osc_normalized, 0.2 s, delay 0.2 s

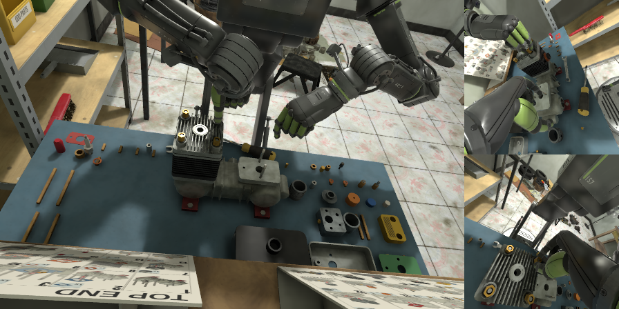R 394 -109 227, 0 0 -100, -99 16 0, 2, tips 15 35 124, 16 59 125, 6 44 74, -10 40 65, -21 39 59. L 371 74 182, 0 0 -100, -31 95 0, 39, tips 15 -10 124, 15 -84 125, 7 -43 74, -10 -40 66, -21 -39 60. Base. Camera 892 -154 662, -66 13 -74, -1 98 18

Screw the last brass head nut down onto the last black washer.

[-0.001, -0.005, -0.004, 0.010, 0.002, -0.630, 1.00, 0.000, 0.011, -0.004, 0.000, -0.009, 0.003, 0.000, 0.001, -0.014, 0.001, 0.001, -0.017, 0.000, 0.007, -0.011, -0.001, -0.003, 0.001, 0.000, 0.000, 0.000, 0.18, 0.000, 0.000, 0.000, 0.000, 0.000, 0.000, 0.000, 0.000, 0.000, 0.000, 0.000, 0.000, 0.000, 0.000, 0.000, 0.000, 0.000, 0.000]
